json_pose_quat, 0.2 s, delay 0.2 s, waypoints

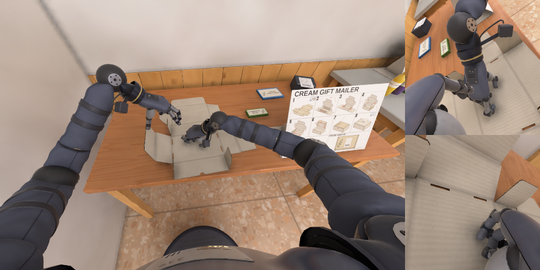R 541 -19 779, 1 0 -100, 44 90 0, 30, tips 14 16 107, 16 78 108, 6 43 75, -10 40 66, -21 39 59. L 526 93 962, 0 2 -100, -17 99 2, 96, tips 16 12 123, 23 -104 125, 6 -104 126, -10 -40 66, -21 -39 60. Base. Head -7 51. Camera 122 -9 1370, 63 -8 -77, -12 -99 0
{"right": {"position": [0.541, -0.019, 0.779], "rotation": [0.006, 0.227, 0.974, 0.001], "gripper": 0.030, "thumb": [0.014, 0.016, 0.107], "index": [0.016, 0.078, 0.108], "middle": [0.006, 0.043, 0.075], "ring": [-0.010, 0.040, 0.066], "little": [-0.021, 0.039, 0.059]}, "left": {"position": [0.526, 0.093, 0.962], "rotation": [0.001, -0.084, 0.996, 0.012], "gripper": 0.096, "thumb": [0.016, 0.012, 0.123], "index": [0.023, -0.104, 0.125], "middle": [0.006, -0.104, 0.126], "ring": [-0.010, -0.040, 0.066], "little": [-0.021, -0.039, 0.060]}, "base": [0.000, 0.000, 0.000], "head": [-0.120, 0.888]}

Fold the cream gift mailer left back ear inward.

{"right": {"position": [0.540, -0.022, 0.761], "rotation": [0.002, 0.229, 0.973, -0.002], "gripper": 0.031, "thumb": [0.015, 0.014, 0.110], "index": [0.016, 0.077, 0.109], "little": [-0.021, 0.039, 0.060]}, "left": {"position": [0.545, 0.091, 0.957], "rotation": [-0.001, -0.084, 0.996, 0.012], "thumb": [0.015, 0.008, 0.124], "index": [0.024, -0.103, 0.125], "middle": [0.006, -0.105, 0.125]}}
